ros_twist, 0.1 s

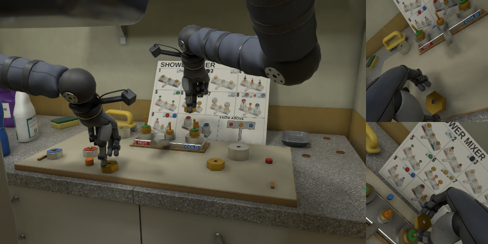R 611 -65 144, -1 0 -100, 99 12 -1, 26, tips 15 26 124, 24 67 125, 6 67 125, -10 42 56, -22 41 51. L 390 102 56, 0 0 -100, -99 -15 0, 54, tips 15 -12 124, 24 -81 125, 6 -81 125, -10 -40 66, -21 -39 59. Camera -262 -254 335, 94 23 -26, 23 -97 -1

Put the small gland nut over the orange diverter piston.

right_twist: {linear: {x: -0.020, y: 0.178, z: -0.035}, angular: {x: 0.00, y: -0.01, z: 0.47}}
right_gripper: {position: 0.011}
right_thumb: {thumb_x: 0.000, thumb_y: 0.000, thumb_z: 0.000}
right_index: {index_x: 0.000, index_y: 0.000, index_z: 0.000}
right_middle: {middle_x: 0.000, middle_y: 0.000, middle_z: 0.000}
right_ring: {ring_x: 0.000, ring_y: 0.000, ring_z: 0.000}
right_little: {little_x: 0.000, little_y: 0.000, little_z: 0.000}
left_twist: {linear: {x: 0.000, y: 0.000, z: 0.000}, angular: {x: 0.00, y: 0.00, z: 0.00}}
left_gripper: {position: 0.054}
left_thumb: {thumb_x: 0.000, thumb_y: 0.000, thumb_z: 0.000}
left_index: {index_x: 0.000, index_y: 0.000, index_z: 0.000}
left_middle: {middle_x: 0.000, middle_y: 0.000, middle_z: 0.000}
left_ring: {ring_x: 0.000, ring_y: 0.000, ring_z: 0.000}
left_little: {little_x: 0.000, little_y: 0.000, little_z: 0.000}
